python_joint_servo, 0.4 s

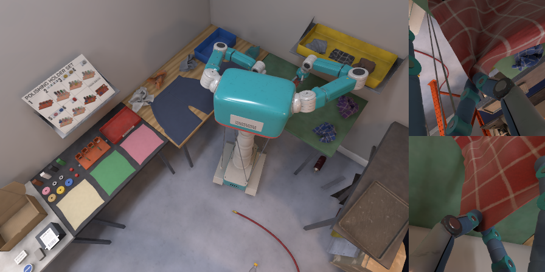R joints 75 67 -83 117 78 -66 21, 437 -245 1037, 18 8 -98, 66 72 18, 0, tips 0 -2 124, 75 0 122, 0 9 127, -75 0 122. L joints 74 25 -79 120 -110 59 94, 265 -71 1041, -8 -49 -87, 97 -25 5, 0, tips 0 3 124, 83 0 119, 0 -5 127, -83 0 119. Torso joints 578. Base. Camera -792 -85 2350, 40 22 -89, 35 -93 -8
right.servo_j([1.317, 1.169, -1.450, 2.041, 1.370, -1.154, 0.374])
right.gripper.move(0.000)
right.move_thumb(0.000, -0.002, 0.124)
right.move_index(0.075, 0.000, 0.122)
right.move_middle(0.000, 0.009, 0.127)
right.move_ring(-0.075, 0.000, 0.122)
left.servo_j([1.298, 0.444, -1.373, 2.089, -1.920, 1.036, 1.640])
left.gripper.move(0.000)
left.move_thumb(0.000, 0.003, 0.124)
left.move_index(0.083, 0.000, 0.119)
left.move_middle(0.000, -0.005, 0.127)
left.move_ring(-0.083, 0.000, 0.119)
torso.move(0.578)
base.move(0.000, 0.000, 0.000)

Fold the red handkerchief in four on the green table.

right.servo_j([1.300, 1.052, -1.459, 1.965, 1.300, -1.125, 0.370])
right.move_thumb(0.000, 0.012, 0.115)
right.move_middle(0.000, -0.015, 0.111)
left.servo_j([1.266, 0.488, -1.412, 2.095, -1.939, 1.030, 1.587])
left.move_thumb(0.000, -0.011, 0.115)
left.move_index(0.085, 0.000, 0.117)
left.move_middle(0.000, 0.020, 0.114)
left.move_ring(-0.084, 0.000, 0.117)
